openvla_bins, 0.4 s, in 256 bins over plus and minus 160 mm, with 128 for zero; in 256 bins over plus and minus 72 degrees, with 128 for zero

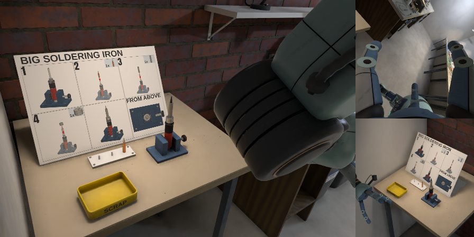R 247 24 390, 68 9 73, 73 5 -69, 142, tips 0 -82 147, 71 41 147, -71 41 147. Base. Camera 491, 9 -87 -49

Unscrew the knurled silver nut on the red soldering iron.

128 128 128 128 128 128 255 128 128 128 128 128 128 128 128 128 196 128 128
